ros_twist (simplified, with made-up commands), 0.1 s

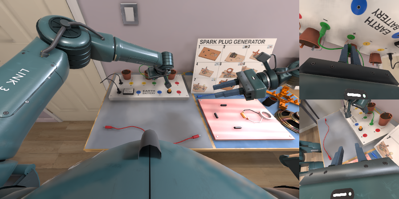R 404 -277 157, 22 80 -56, 97 -26 1, 36. L 605 -30 76, 59 15 -79, -27 96 -1, 11. Base. Head 0 49. Camera 108 0 441, 66 0 -75, 0 -100 0

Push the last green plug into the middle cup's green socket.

right_twist: {linear: {x: 0.000, y: 0.000, z: 0.000}, angular: {x: 0.00, y: 0.00, z: 0.00}}
right_gripper: {position: 0.036}
left_twist: {linear: {x: -0.011, y: -0.001, z: -0.010}, angular: {x: -0.01, y: -0.27, z: 0.00}}
left_gripper: {position: 0.000}
cmd_vel: {linear: {x: 0.000, y: 0.000}, angular: {z: 0.00}}
head: {pan: 0.00, tilt: 0.00}
